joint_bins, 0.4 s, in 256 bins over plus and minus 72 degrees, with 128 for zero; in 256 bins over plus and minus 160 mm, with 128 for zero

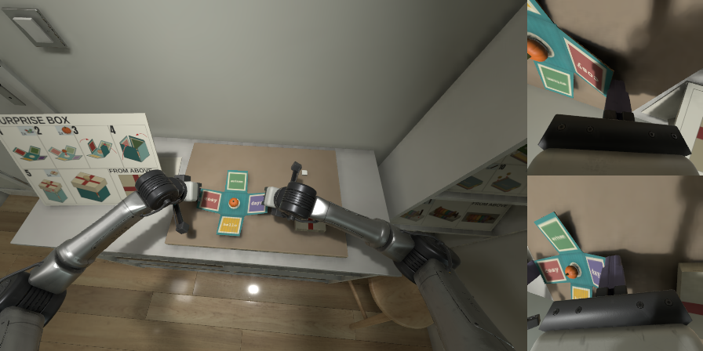R joints 40 28 -61 113 -147 79 80, 487 -48 50, 42 30 -86, -13 -92 -38, 0. L joints 40 43 -53 109 -130 75 -133, 521 190 51, 34 -25 -91, 14 97 -22, 0. Torso joints 408. Base. Head -4 60. Camera 226 -5 660, 49 -3 -87, -7 -100 0

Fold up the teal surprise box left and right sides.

129 124 132 130 130 125 131 0 128 126 133 131 139 125 131 0 128 128 128 128 128 128
